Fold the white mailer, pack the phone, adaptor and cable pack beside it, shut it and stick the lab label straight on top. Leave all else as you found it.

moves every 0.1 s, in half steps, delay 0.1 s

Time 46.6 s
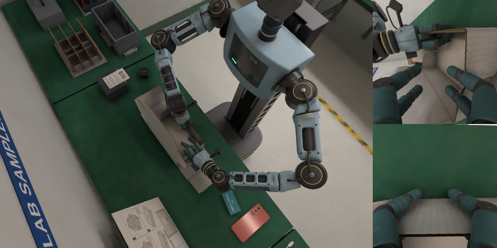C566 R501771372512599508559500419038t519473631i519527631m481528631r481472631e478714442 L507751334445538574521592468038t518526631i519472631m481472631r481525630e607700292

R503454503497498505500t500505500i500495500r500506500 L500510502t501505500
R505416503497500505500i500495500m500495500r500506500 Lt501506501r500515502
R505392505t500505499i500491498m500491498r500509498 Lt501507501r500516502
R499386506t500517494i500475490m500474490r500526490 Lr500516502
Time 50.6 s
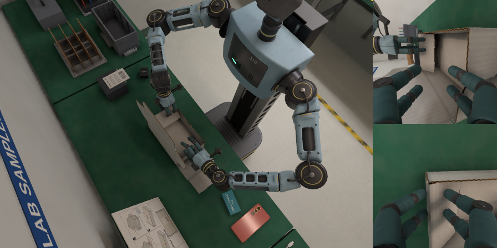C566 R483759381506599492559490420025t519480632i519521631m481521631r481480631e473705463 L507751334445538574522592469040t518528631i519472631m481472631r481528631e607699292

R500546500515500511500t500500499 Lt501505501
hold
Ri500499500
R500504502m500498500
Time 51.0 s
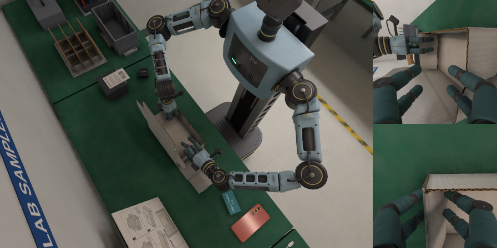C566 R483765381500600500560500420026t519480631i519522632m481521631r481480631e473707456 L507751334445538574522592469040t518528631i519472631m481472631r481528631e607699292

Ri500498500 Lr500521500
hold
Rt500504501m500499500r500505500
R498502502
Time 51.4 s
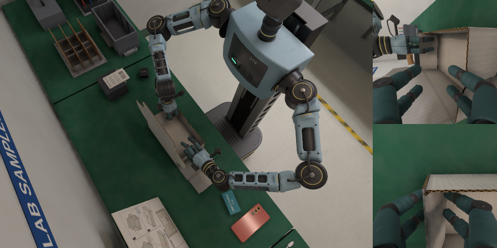C566 R483766381500600500559500420025t519480631i519521632m481521632r481480631e473707456 L507751334445538574522592469040t519528631i519472631m481472631r481528631e607699292

R497502505t500502500i500499499r500505500
R495502505t500510496i500480493m500481493r500516494
R495500505t500520489i500464481m500465481r500531483 Lr500522500
R495498507t500527484i500455469m500455469r500540471 Lt500506500
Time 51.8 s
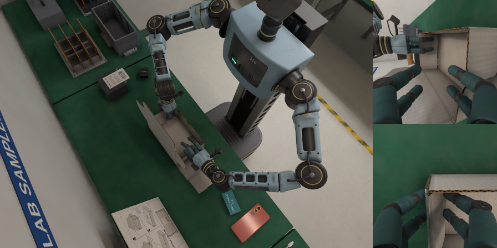C566 R483766381500600500559500420017t519485630i519519631m481519631r481485631e473707457 L507751334445538574522592469040t519528631i519472631m481472631r481528631e607699292

R495498507t500524486i500459471m500459471r500537473
Rt500520490i500462473m500462473r500533477
Rt500516492i500463473m500463473r500529481
R500504500
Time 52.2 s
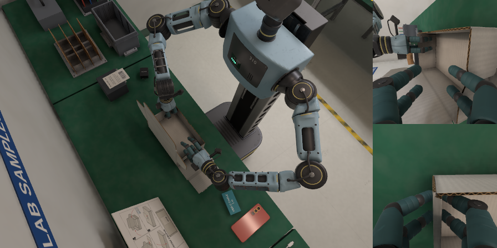C566 R482766382500600500559500420004t519492626i519513630m481513629r481492626e473707458 L506751334445538574522592469040t519528631i519472631m481472631r481528631e607699292

R500508500
R500512500
R500514500 Lr500523499
R500512500
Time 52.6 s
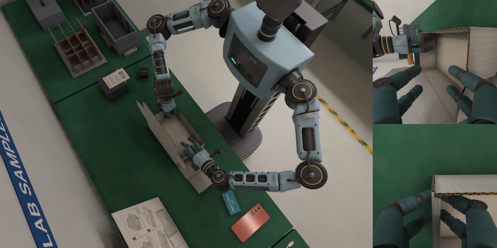C566 R482767382500600500559500419004t519492626i519512630m481512629r481492627e473707458 L506751334445538574522592469040t518528631i519472631m481472631r481528631e607699292

R500510500
Lt501505501
Lr500522500
hold
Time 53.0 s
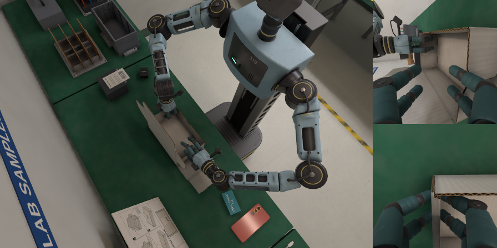C566 R482768383500600500559500420004t519492626i519512629m481512629r481492627e473707458 L507751334445538574522592468041t519529631i519472631m481472631r481529631e607699292

hold
L500502502
L497488505502500498500
Rt500515493i500464472m500464472r500528482 L478472521494500493500r500521500
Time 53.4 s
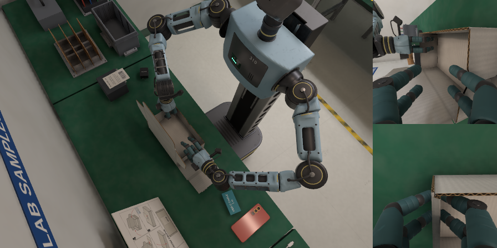C566 R482768383500600500559500420003t519492626i519512629m481512629r481492627e473707458 L507750334445539574522592468043t519531632i519472631m481472631r481531631e607699292

L457462538487500489500t499500500r500516500
L442470552477500481500t499496499r500508500
L437486557468500477500r500491500
L435500556463500474500r500483500
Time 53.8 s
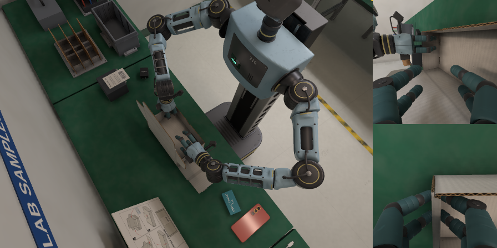C566 R482768383500600500559500420002t519492626i519511629m481511629r481492626e473707458 L500746340449549571529587461043t518531631i519472631m481472631r481548631e602695292

L434506554461500472500t500498500r500483499
L432508552458498471500r500488499
L432510550458498471500
L432510552456498471500r500497500
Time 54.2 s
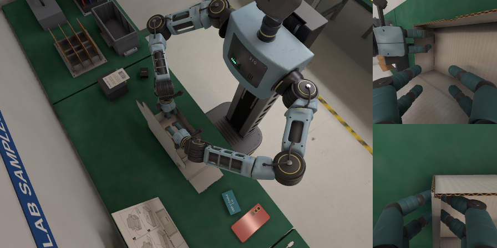C566 R482768383500600500559500420002t519492626i519511629m481511629r481492626e473707458 L489747349459571558542571443041t518528631i519472631m481472631r481530631e583684294

L431512557459498472500
Rt500514494i500464472m500464472r500527484 L426522570466498477500
L426532580476498483500
L447538563486500491500
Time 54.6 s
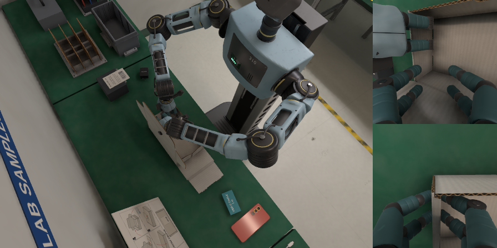C566 R482768383500600500559500420002t519492626i519511629m481511629r481492626e473707458 L477751358471587541552550430040t518528631i519472631m481472631r481528631e561674306

L472538537
L492534512
L500530502
L504526499
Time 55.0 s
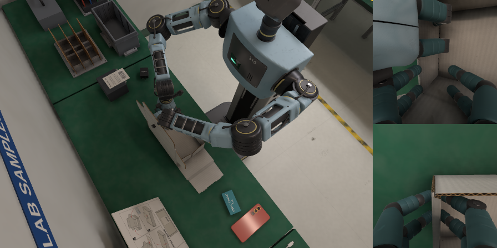C566 R482768383500600500559500420002t519492626i519511629m481511629r481492626e473707458 L472757365474589537553545428040t518528631i519472631m481472631r481528631e551676316

Ri500464471m500464471 L503524497
L502524500
Li500503501m500503501
Li500505501m500504501
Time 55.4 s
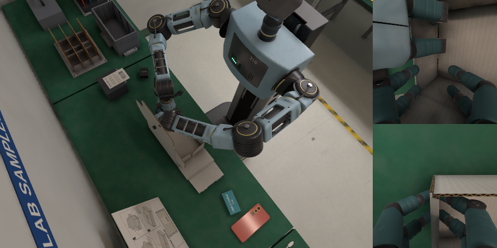C566 R482768383500600500559500419003t519492626i519510629m481510629r481492627e473707458 L472758364472588538552547429044t518528631i519468631m481468631r481528631e551678316

Li500506501m500506501
Li500508500
Li500509500m500508500
R503504497t500507497i500480488m500479488r500515493 Li500510500m500509500
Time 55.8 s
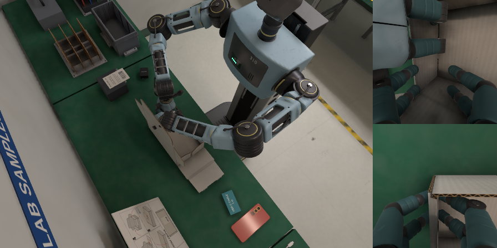C566 R482768383500600500559500419003t519492626i519510629m481510629r481492627e473707458 L472758364471588538552548429045t518528631i519467631m481467631r481528631e551678315

R503502495t500500499i500500501m500501500r500500499 Li500510500m500510500
R503500495t500498500i500502500m500502500r500498500 Li500511500
Rt500497500i500504500m500504500r500497500 Lm500510499
Rt500489502i500513500m500513501r500489502 Li500511499m500510499
